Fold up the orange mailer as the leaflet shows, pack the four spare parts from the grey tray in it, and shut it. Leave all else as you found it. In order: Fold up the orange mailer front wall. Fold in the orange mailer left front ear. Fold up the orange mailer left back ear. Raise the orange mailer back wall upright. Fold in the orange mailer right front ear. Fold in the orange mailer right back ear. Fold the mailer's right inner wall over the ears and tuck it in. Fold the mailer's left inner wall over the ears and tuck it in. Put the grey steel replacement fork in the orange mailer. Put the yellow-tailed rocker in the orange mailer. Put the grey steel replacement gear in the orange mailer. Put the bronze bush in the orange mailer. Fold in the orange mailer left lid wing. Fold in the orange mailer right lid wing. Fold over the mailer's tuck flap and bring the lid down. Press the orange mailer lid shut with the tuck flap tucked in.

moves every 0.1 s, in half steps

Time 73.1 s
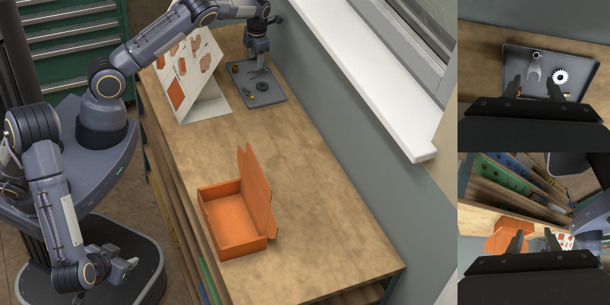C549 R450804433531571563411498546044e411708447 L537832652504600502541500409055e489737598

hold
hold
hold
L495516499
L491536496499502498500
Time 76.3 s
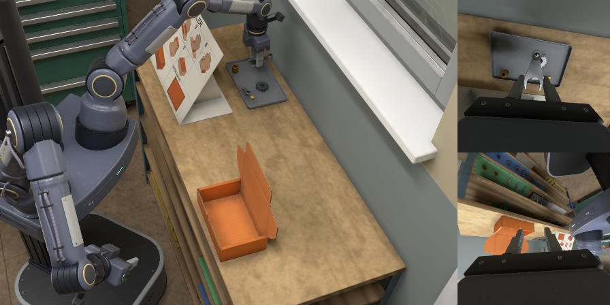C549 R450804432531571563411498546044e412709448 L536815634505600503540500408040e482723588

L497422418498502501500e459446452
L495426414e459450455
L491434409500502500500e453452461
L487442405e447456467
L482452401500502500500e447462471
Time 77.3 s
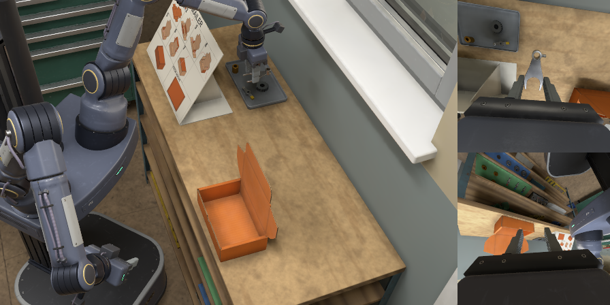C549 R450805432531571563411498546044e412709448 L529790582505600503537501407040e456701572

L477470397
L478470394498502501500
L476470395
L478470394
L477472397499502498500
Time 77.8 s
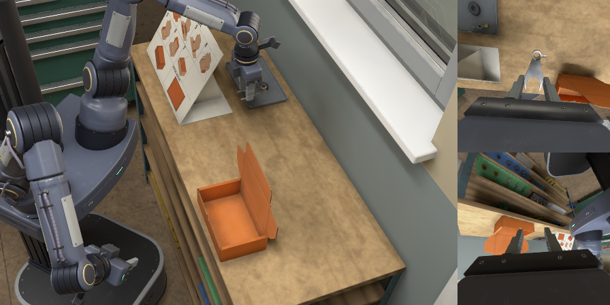C549 R450804432531571563411498546044e412709448 L524782554505600502536500407040e448698568

L475470398
L471470398500502500500
L469470399e489498460
L466470399498502501500e487498456
L463472401
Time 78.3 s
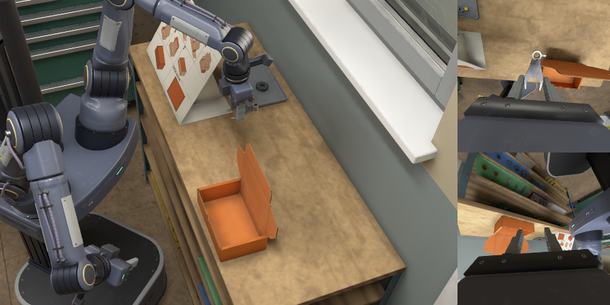C549 R450804432531571563411498546044e412708448 L516775527505600502535500406040e445697560

L461482402500502500500
L463500401
L470534416
L477568432497502499500
L485590456
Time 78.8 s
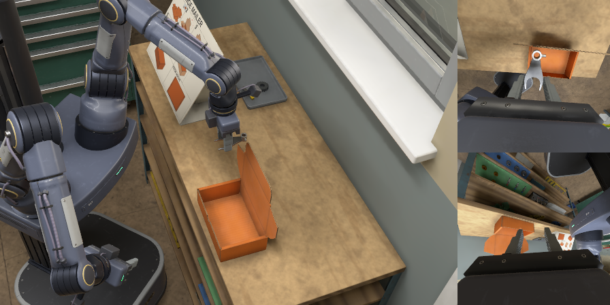C549 R450805432531571563411498546044e412708448 L509783505505600502533500406040e444699547

L492602472
L496606482500502500500
L497608483
L497606483
L498600485
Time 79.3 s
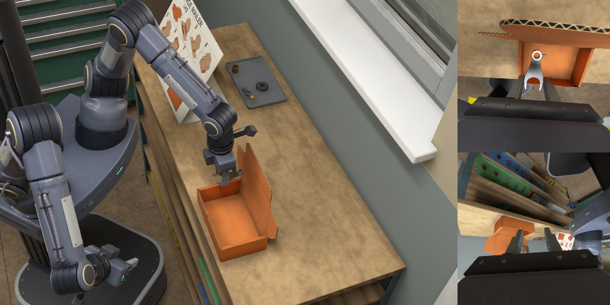C549 R450804432531571563411498546044e412708448 L508812499504600502533501405040e451706534

L498586489
L498566497
L498538501
hold
hold
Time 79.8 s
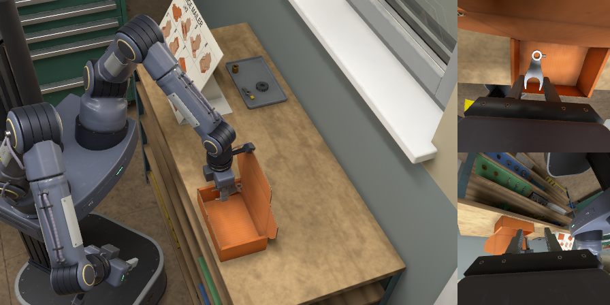C549 R450804432531571564411498546044e412708448 L508824498505600502533500405040e456712527

hold
hold
hold
L500498504
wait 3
L498526501
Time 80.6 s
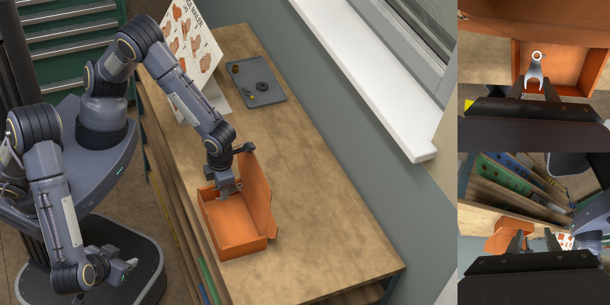C549 R450804432531571564411498546044e412708448 L508824498505600502533500405040e456712527

L498556501
L498576501
L498580501
L498566501
L498550501499500498510
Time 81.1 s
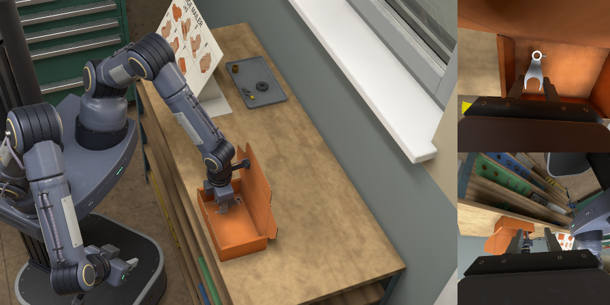C549 R450805432531571563411498546044e412708448 L508842498504600502533501405040e463721520

L498524501499500498509
hold
hold
hold
hold
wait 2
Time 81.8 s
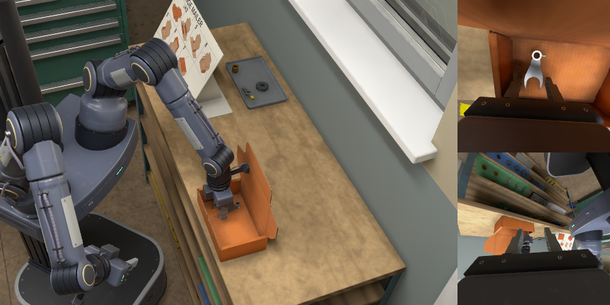C549 R450804432531571564411498546044e412708448 L508845498505600502533500405049e464723519

L499468503
L499434503
L496406505e459452529
L488402514500502500474e453448538
L469418538500510500500
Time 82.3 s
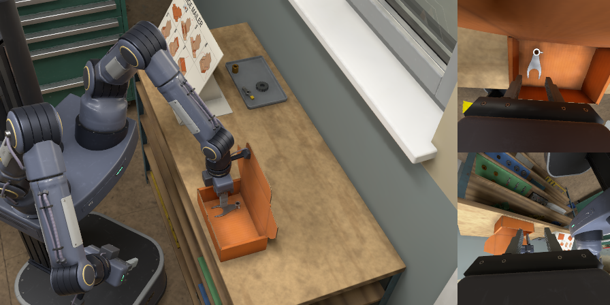C549 R450805432531571564411498546044e412708448 L507828499505600501532500405049e456713526

L454440563501516502500
L452466586501522502500
L461482597501526502500
L488484603501528502500
L521478600501528502500
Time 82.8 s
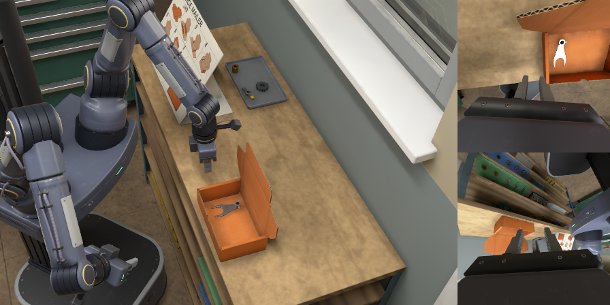C549 R450804432531571564411498546044e412709448 L498819520505600500512500401023e450701546

L545472597501528502500
L555470593501530502500
L557470589503528501500
L558470587503528501500
L559470588500528500500
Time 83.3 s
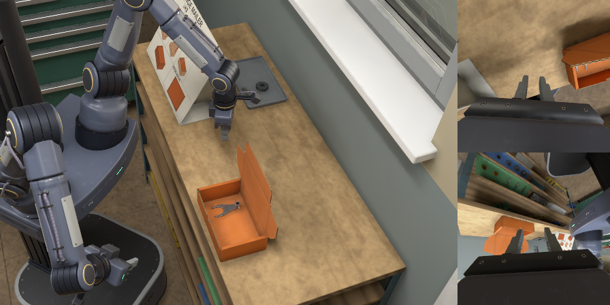C549 R450804432531571564411498546044e412709448 L512811545503600500486501401023e454701564

L559470588500528500500
L559470588502528499500
L559470588503528501500
L555474590501528502500
L553480594501528502500
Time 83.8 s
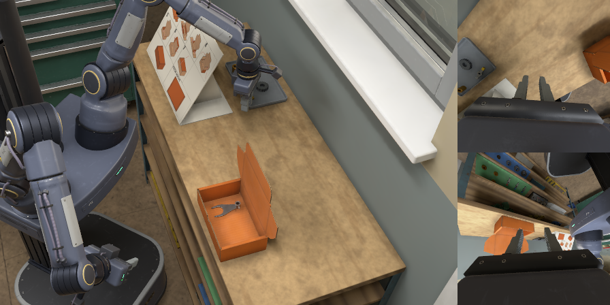C549 R450804432531571563411498546044e412709448 L527804568502600500461501408023e460703573

L546496598500528500500
L537510599500528500500
L524526600500528500500
L518538602502530499500e541530522
L510548597502528499500
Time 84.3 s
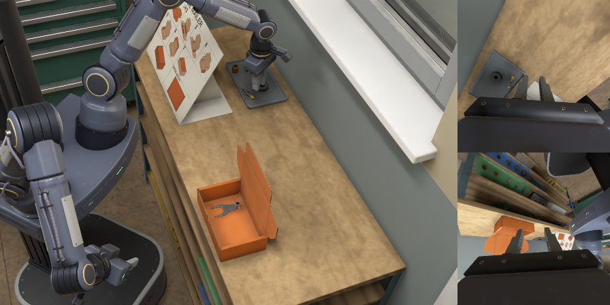C549 R450804432531571563411498546044e412709448 L536808595501600499439500421023e470710579

L507552596502528499500
L506552595500528500500
L506552595501528502500
L504554596501528502500
L501548586502528499500
